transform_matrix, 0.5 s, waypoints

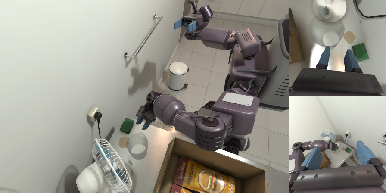R 485 39 526, 51 86 -7, 82 -51 -27, 94. L 545 504 185, 22 61 -76, 90 -42 -8, 40. Camera 332 868 999, 27 -54 -80, -92 -39 -5
right matrix: 0.271 0.815 0.512 0.485 -0.084 -0.510 0.856 0.039 0.959 -0.275 -0.070 0.526; gripper: 0.094
left matrix: 0.369 0.904 0.215 0.545 0.674 -0.420 0.608 0.504 0.640 -0.079 -0.765 0.185; gripper: 0.040

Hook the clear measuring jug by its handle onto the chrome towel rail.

right matrix: 0.271 0.815 0.512 0.485 -0.083 -0.510 0.856 0.039 0.959 -0.275 -0.070 0.526
left matrix: 0.267 0.956 0.123 0.583 0.722 -0.283 0.631 0.569 0.638 -0.079 -0.766 0.182; gripper: 0.037
